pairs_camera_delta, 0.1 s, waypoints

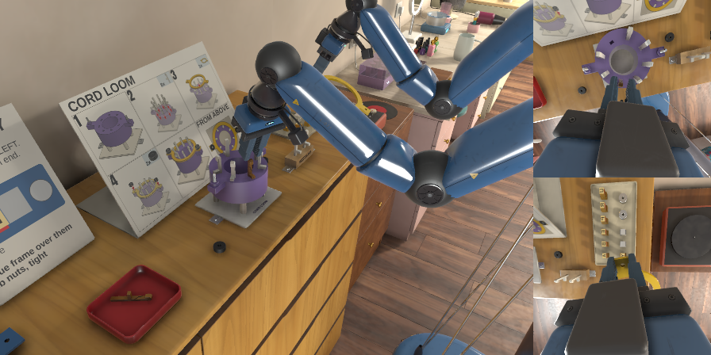R 135 -285 1240, -42 63 66, 40 -52 75, 23. L -32 -55 918, -23 58 78, 82 -31 47, 18. Camera 1676, 2 -82 -58

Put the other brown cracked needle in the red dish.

R: position x=-1 y=+0 z=-1 grip=-14 | L: position x=-1 y=+3 z=+1 rotation rx=+0.0 ry=-0.6 rz=-0.4
